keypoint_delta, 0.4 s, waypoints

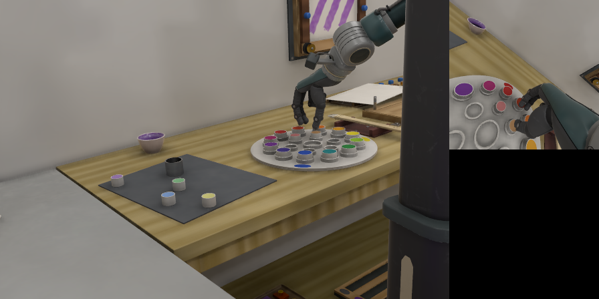R 180 321 1159, -5 100 6, -57 -8 82, 27, tips 16 26 125, 23 68 125, 6 68 125, -10 40 66, -21 39 60. Base. Camera 372, -2 31 95, 100 7 0

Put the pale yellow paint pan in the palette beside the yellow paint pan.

R419473384501499503501501491t500500499i500499500m500500500r500500500l499500500 B500500499
